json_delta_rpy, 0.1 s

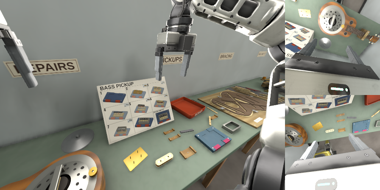R 338 -312 355, 0 0 -100, -10 -99 0, 101. L 391 93 381, 0 0 -100, 0 100 0, 95. Base. Camera 117 -50 440, 75 -48 -45, -54 -84 0

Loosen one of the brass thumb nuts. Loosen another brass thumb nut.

{"right": {"position": {"x": 0.0, "y": 13.8, "z": -9.4}, "rotation": {"roll": 0.0, "pitch": 0.0, "yaw": -10.1}, "grip": 0.89}, "left": {"position": {"x": -2.3, "y": 5.7, "z": -17.8}, "rotation": {"roll": 0.0, "pitch": 0.0, "yaw": -0.4}, "grip": 0.82}}
